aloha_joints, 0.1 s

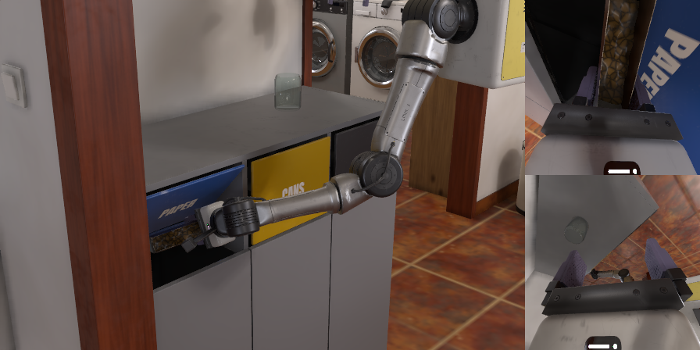R joints 114 7 -98 80 -63 84 -77, 515 65 1200, -2 11 -99, -53 -84 -8, 94. L joints -7 23 67 64 -101 60 7, 267 739 741, 89 16 -44, 43 8 90, 45. Torso joints 358. Base. Camera -1074 1475 1444, 77 -53 -35, -57 -82 -1
[-0.116, 0.405, 1.175, 1.117, -1.764, 1.055, 0.129, 0.48, 1.985, 0.128, -1.717, 1.398, -1.093, 1.465, -1.347, 1.00, 0.358, 0.000, 0.000, 0.000]

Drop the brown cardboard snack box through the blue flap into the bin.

[-0.045, 0.442, 1.135, 1.016, -1.761, 1.014, 0.081, 0.46, 1.985, 0.128, -1.717, 1.398, -1.093, 1.465, -1.347, 1.00, 0.359, 0.000, 0.000, 0.000]
